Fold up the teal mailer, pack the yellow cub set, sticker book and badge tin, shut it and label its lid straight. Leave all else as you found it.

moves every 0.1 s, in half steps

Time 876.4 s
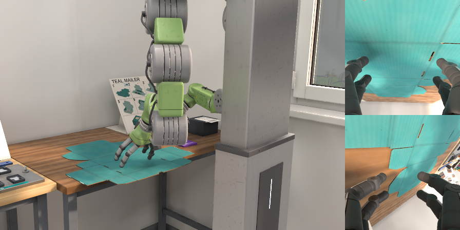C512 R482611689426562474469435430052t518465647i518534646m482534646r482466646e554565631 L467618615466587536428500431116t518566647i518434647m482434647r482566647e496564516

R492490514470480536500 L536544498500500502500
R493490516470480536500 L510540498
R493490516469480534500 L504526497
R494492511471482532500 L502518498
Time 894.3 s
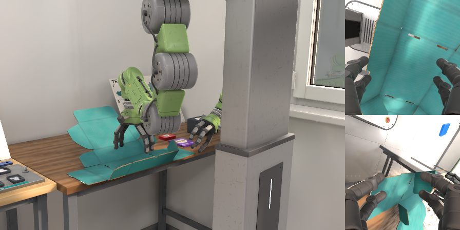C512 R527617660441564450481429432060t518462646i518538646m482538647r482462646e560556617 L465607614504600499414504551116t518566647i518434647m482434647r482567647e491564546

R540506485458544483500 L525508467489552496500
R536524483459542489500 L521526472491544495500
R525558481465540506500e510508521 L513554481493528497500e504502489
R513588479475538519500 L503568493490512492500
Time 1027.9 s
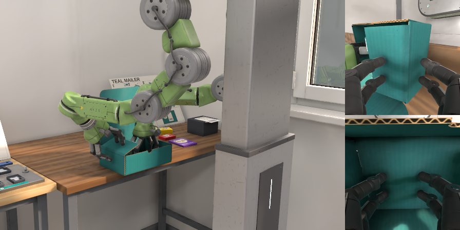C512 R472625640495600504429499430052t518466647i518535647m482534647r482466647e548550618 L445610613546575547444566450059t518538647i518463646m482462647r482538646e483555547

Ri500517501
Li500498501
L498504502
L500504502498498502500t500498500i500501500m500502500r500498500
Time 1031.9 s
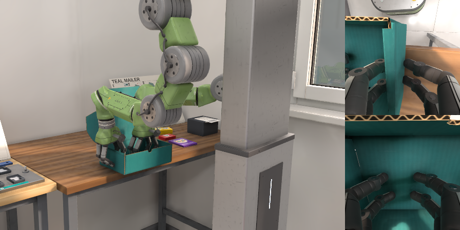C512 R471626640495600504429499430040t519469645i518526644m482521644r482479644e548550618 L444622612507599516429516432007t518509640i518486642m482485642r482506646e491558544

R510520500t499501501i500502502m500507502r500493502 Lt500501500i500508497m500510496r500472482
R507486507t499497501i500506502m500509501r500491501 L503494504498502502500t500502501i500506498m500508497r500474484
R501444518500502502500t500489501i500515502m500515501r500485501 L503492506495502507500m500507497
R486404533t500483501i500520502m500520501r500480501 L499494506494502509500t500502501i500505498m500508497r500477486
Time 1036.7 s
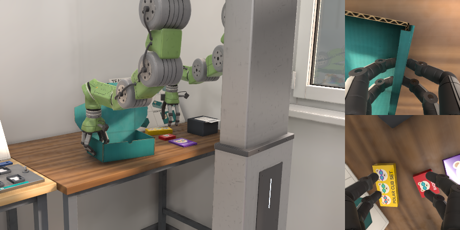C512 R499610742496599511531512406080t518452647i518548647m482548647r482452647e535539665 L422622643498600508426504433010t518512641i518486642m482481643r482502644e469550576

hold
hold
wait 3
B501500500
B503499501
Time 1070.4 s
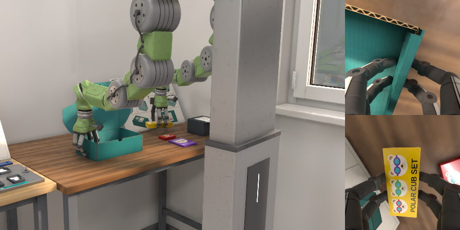C512 R486616751496599512534512407049t518468646i518533646m482533646r482468646e524542676 L412624648496600507445504416021t518518643i518481643m482477644r482499642e461552582

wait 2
R500498498
hold
R500498498
hold
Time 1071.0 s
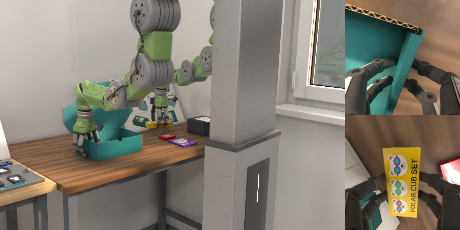C512 R486616751496599511534512407049t518468646i518533646m482533646r482468646e524541676 L412624648496600507445504416021t518518643i518481643m482477644r482498642e461552582

hold
hold
hold
hold
hold
R500498498
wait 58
Rr500517497
hold
hold
hold
hold
hold
hold
hold
hold
hold
hold
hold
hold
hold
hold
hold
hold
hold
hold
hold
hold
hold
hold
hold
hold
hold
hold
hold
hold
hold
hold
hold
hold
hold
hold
R491480451502494500500 Li500499500m500505499r500495497
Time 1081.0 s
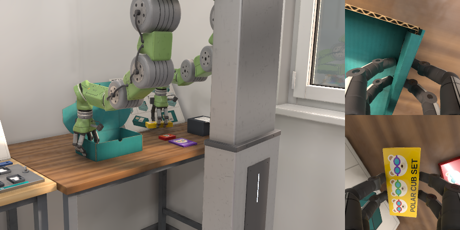C512 R485616751496599511534512407049t518468646i518533646m482533646r482468647e524541676 L412624648496600507445504416021t518518643i518481643m482477644r482498642e461552582

R483462404502490500500 Lt500506502i500494502m500500501r500508502
R478456378500488500500 L501498496t500513503i500488503m500493502r500526504
R478454378498488500500 L501496494t500515503i500486503m500490502r500534504
R479456380498488498500 L501488496m500490502r500529503
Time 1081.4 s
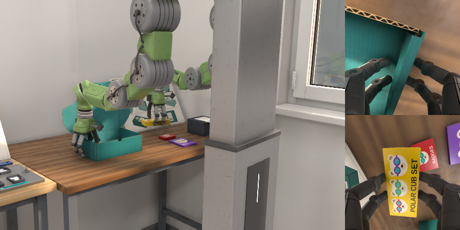C512 R481608729494599512541513410049t518468646i518533646m482533646r482468647e528548658 L412624648496600507445503416041t518529646i518472646m482472646r482517646e461552582

R477458382498488498500 L500474500m500494501
R469462384498488498500 L500446502
R461466385498486500500 L502420498
R444474392498484500500 L499406494502502500500
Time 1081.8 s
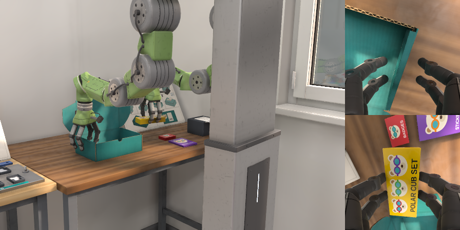C512 R475599706494599512549513414049t518468646i518533646m482533646r482468647e532549643 L412613648496600507445504416051t518533646i518466646m482466647r482534647e462550582

R427484399498484500500 L490404490506506497500
R412492408498484498500 L474408480509512494500
R406498415498484498500 L462412470515520491500
R402502420498484500500 L455412465519524491500
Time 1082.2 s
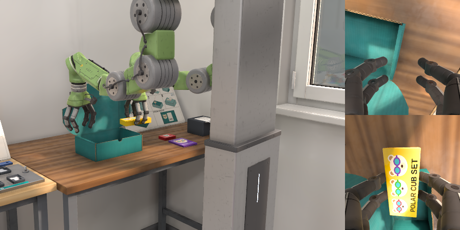C512 R458597686494599511559513420049t518468646i518533646m482533646r482468647e527547639 L408594645500599514439511422051t518534646i518466646m482466647r482534647e459544579

R404508420498484502500 L455412463519524491500
R414532430498488502500 L455414463519524491500
R429564444498490502500 L460418467519524491500
R449594464 L476448478511516494500
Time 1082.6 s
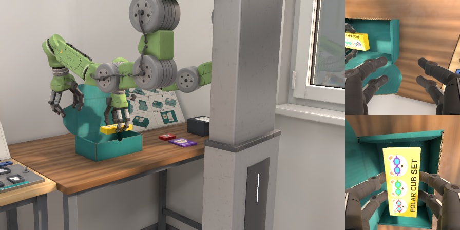C512 R439605672493599509566512426049t518468646i518533646m482533646r482468647e516547638 L398576638510596528427526437051t518534646i518466646m482466647r482534647e452537576

R467606484500498502500 L493480493
R483588497
R492558503
R499528504
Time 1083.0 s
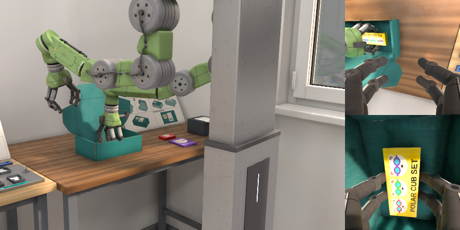C512 R434623670493599509566512426049t518468646i518533646m482533646r482468647e511550638 L397573637512595529426528439051t518534646i518466646m482466647r482534647e450535576

hold
hold
hold
hold
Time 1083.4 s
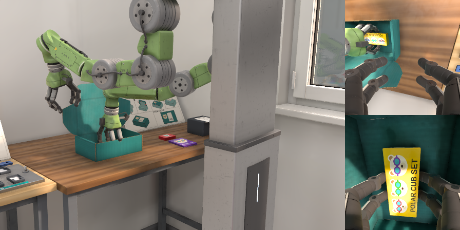C512 R434624670492599509566512426049t518468646i518533646m482533646r482468647e511550638 L397573637512595529426528439051t518534646i518466646m482466647r482534647e450535576

hold
R504500501 L504498501
R504500501
R504500501
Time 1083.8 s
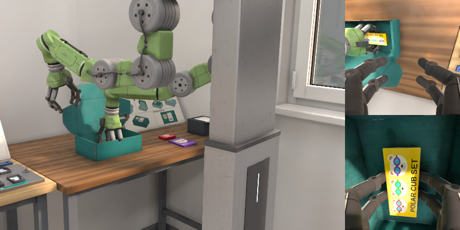C512 R434624670492599509566513426049t518468646i518533646m482533646r482468647e511550638 L397573637512595528426527439051t518534646i518466646m482466647r482534647e450535576

L504498499
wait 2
Rt500506498i500491498m500491498r500509498
R502496500t500501500i500499500m500499500r500501500
R502494500t500499500i500501500m500501500r500499500
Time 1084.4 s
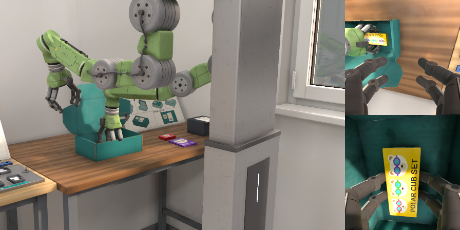C512 R434624670492599509566512426051t518467646i518534646m482534646r482467647e511550639 L397573637512595529426528439051t518534646i518466646m482466647r482534647e451535576

R504486497t500499500i500501500m500501500r500499500
R505460495t500498500i500502500m500502500r500498500
R511432496t500498500i500502500m500502500r500498500
R527408503t500491500i500509500m500509500r500491500
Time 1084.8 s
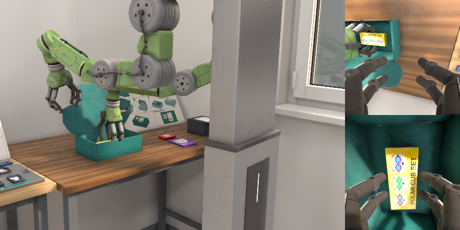C512 R435616670492599510566513426055t518465646i518536646m482536647r482465647e513549638 L397573637512595529426528439051t518534646i518466646m482466647r482534647e451535576

R549404516t500487500i500513500m500513500r500486500
R579430533497500496500t500483500i500517500m500517500r500483500
R606464548495502495500t500482500i500518500m500518500r500482500
R620488556495502495500t500484501i500519500m500519500r500482500
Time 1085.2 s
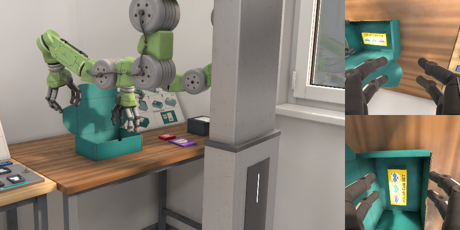C512 R453601677493599508566511426095t518444647i518555647m482555647r482445647e524548637 L397573637512595529426528439051t518534646i518466646m482466647r482534647e450535576

R622496557495502495500t500481500i500519500m500519500r500481500
R622500557495502495500t500485500i500516499m500516499r500484499
R622502557495504495500
R622508556497504494500t500496500i500504500m500504500e542514495 Le498498502
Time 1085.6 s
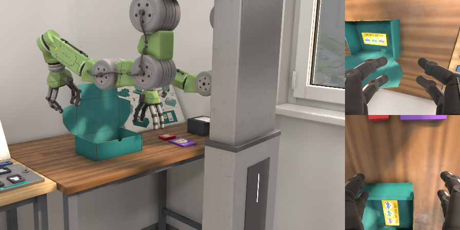C512 R475601688495600505565507424126t518427647i518573646m482573646r482427647e537549636 L398573637512595529426528439051t518534646i518466646m482466647r482534647e450535576

R622514556497502494500
R619526554497502494500
R620532556497502494500
R618534556497504494500
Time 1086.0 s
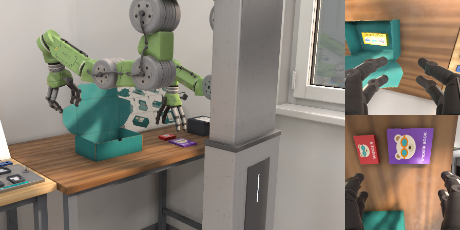C512 R503607701498600501564502423126t518426647i518574647m482574647r482426646e544552635 L398573637512595529426528439051t518534646i518466646m482466647r482534647e450535576

R609532552497502494500
R570522530
R528508509
hold
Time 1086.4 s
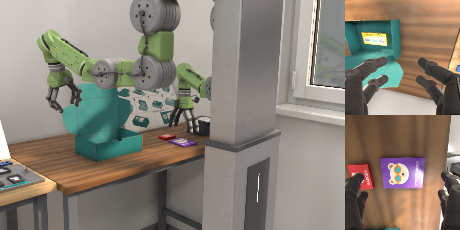C512 R514611707500600500563500423126t518426647i518574647m482574647r482426646e546554636 L398573637512595528426527439051t518534646i518466646m482466647r482534647e450535576

hold
hold
R502500500500502500500
R502520500t500505500i500495500m500495500r500506500
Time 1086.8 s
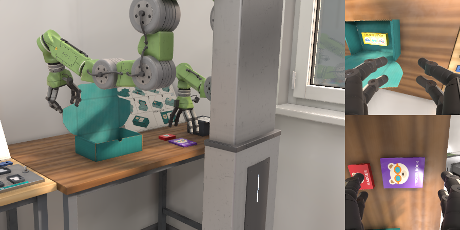C512 R514611707500600500563500422126t518426647i518574647m482574647r482426646e546554636 L398573637512595528426527439051t518534646i518466646m482466647r482534647e450535576

R502554498
R503576495
R503574495t500503500i500496500m500496500r500505500
R502552498t500503500i500496500m500496500r500505500
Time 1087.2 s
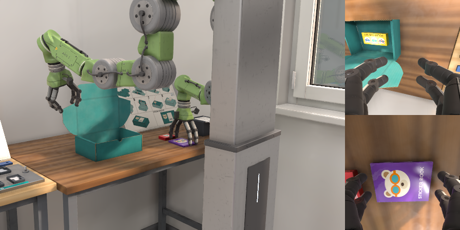C512 R515626706500600500563500422119t518432647i518568647m482567647r482434647e546558636 L398573637512595528426527439051t518534646i518466646m482466647r482534647e450535576

R502524498t500503500i500496500m500496500r500505500
Rt500503500i500496500m500496500r500505500
Rt500503500i500495500m500495500r500506500
Rt500503499i500495500m500495500
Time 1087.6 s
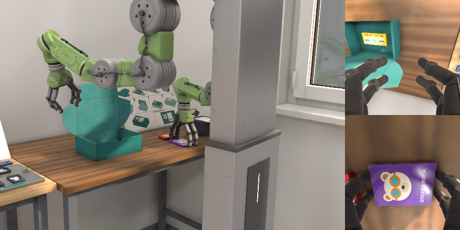C512 R515627707500600500563500422114t518435647i518565646m482566646r482438646e546559636 L398573637512595529426527439051t518534646i518466646m482466647r482534647e450535576

Rt500504499i500494500m500494500r500506500
Ri500494501m500494501r500507501
Rt500503501i500493501m500493501r500503501
Rt500503501i500498501m500498501r500502501
Rt500504501
Rt500503501i500492502m500492502r500509502
Rt500507501i500484502m500483502r500516501
Rt500511501i500477502m500476502r500523501
